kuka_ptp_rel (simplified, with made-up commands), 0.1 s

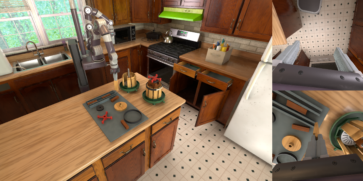R joints 71 11 32 115 -2 22 -33, 156 -473 1106, -1 -1 -100, 59 80 -1, 5. L joints 0 2 -8 134 0 51 -1, 319 186 1272, 1 0 -100, 1 100 0, 94. Torso joints 895. Base. Camera -99 -1649 1777, 30 77 -57, 92 -38 -3

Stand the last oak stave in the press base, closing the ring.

R: PTP_REL {A1 -4.25, A2 0.39, A3 -0.32, A4 -0.59, A5 0.16, A6 0.55, A7 9.15}
R: GRIP(0.0)
